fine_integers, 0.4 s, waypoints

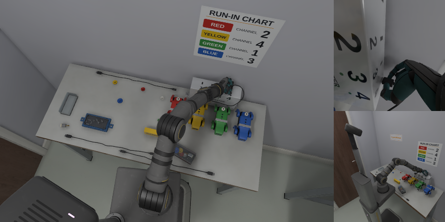R 618 -330 166, 2 -77 -63, 98 -13 18, 6, tips 15 26 90, 16 50 92, 6 38 53. Base. Camera 13 -56 1245, 38 4 -92, 10 -100 0
61773,-33032,16555,18315,14767,-6783,556,1474,2562,9036,1595,4963,9160,560,3793,5257,0,0,0

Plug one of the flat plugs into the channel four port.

61890,-33147,15585,18743,15111,-6455,0,1772,4310,8136,1896,3214,8010,562,3796,5249,9,-14,0
